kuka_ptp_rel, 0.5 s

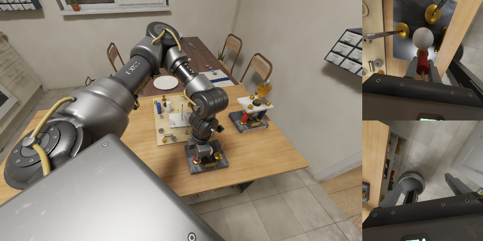R joints 127 40 -128 101 -72 25 145, 527 -352 265, 0 0 -100, 0 -100 0, 110. L joints 100 26 -117 132 -67 -8 -25, 380 190 93, 0 0 -100, -61 -79 0, 25. Torso joints 761. Base. Head 41 48. Camera 110 52 636, 51 44 -74, 65 -76 0

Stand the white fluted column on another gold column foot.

L: PTP_REL {A1 0.31, A2 0.12, A3 0.14, A4 0.21, A5 -0.07, A6 0.33, A7 0.09}
L: GRIP(40.4)
